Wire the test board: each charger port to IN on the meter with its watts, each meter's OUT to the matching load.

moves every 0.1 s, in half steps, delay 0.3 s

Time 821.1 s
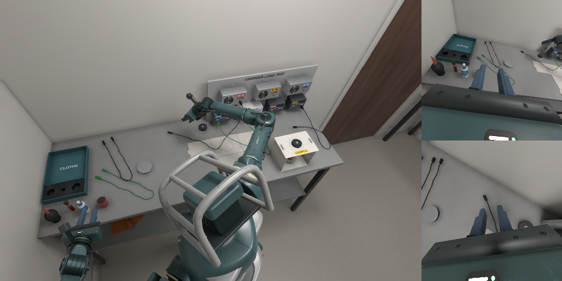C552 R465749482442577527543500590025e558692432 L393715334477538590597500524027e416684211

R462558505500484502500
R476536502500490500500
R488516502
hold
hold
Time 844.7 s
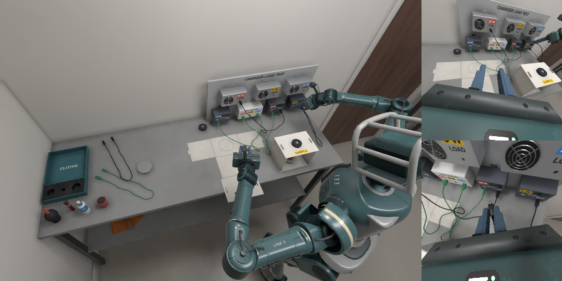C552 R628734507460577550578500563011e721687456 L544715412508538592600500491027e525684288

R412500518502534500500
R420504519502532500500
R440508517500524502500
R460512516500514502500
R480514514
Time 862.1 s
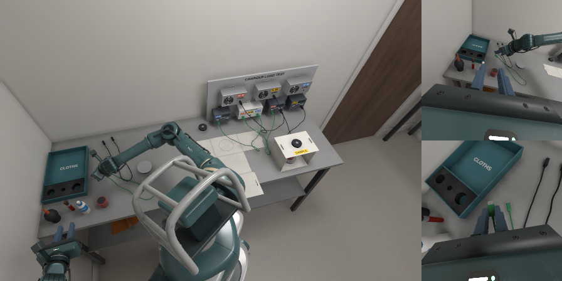C552 R365758402438574525537500593015e465694415 L377715320470538588594500533027e411684199

R543400488501498506500
R539400489501498506500
R533398492503500507500e539452511
R526396495504500509500
R516392499505500513500
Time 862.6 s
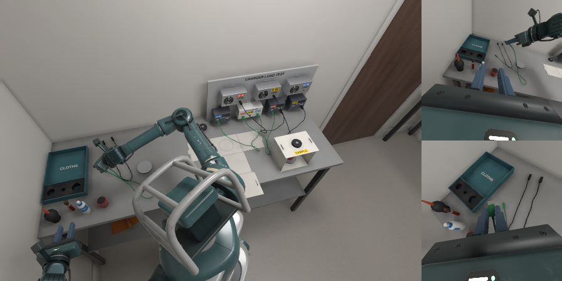C552 R377732399433570525535500594015e477681422 L377715320470538588594500533027e411684199

R511390502506500513500
R509388502506500513500e526460497
R509388502505500515500e526460495
R509388502505500515500e524464496
R509388502505500515500e519468494
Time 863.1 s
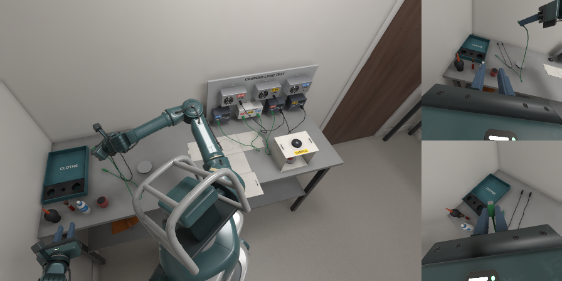C552 R381703399426561528535500594015e485670423 L377715320470538588594500533027e411684199

R507388505507500515500e519468492
R507388505507500515500e517470491
R505388505505500515500e514470489
R503388506505498515500
R501388506507498515500
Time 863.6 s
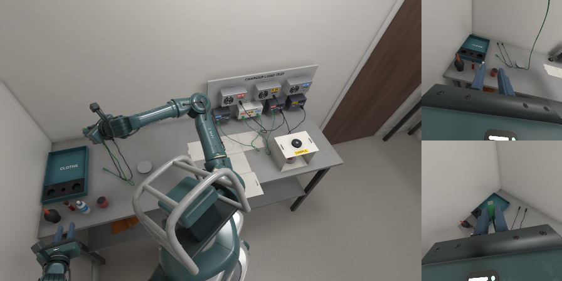C552 R384673399418548531535500594015e491661421 L377715320470538588594500533027e411684199

R499388506507498515500
R499388506505498515500
R499388508505498517500e502470479
R499388508507498517500
R501390508507498517500
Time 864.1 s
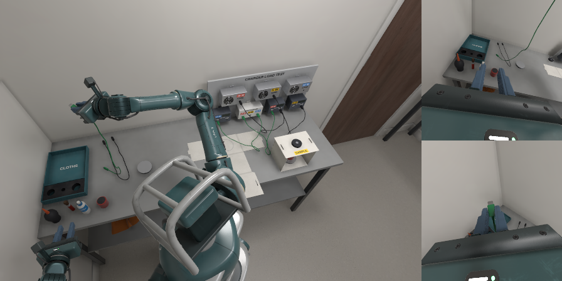C552 R384643401412535531533500594015e492654418 L377715320470538588594500533027e411684199

R501396506505498515500
R501408506505500513500
R499432504504500509500
R500456502503500507500
R500480502
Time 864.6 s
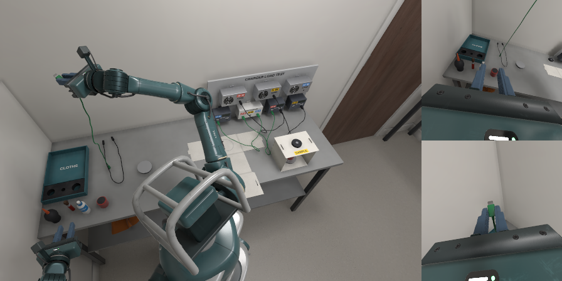C552 R384615403407521531532500595015e491647411 L377715320470538587594500533027e411684199

hold
hold
hold
hold
hold
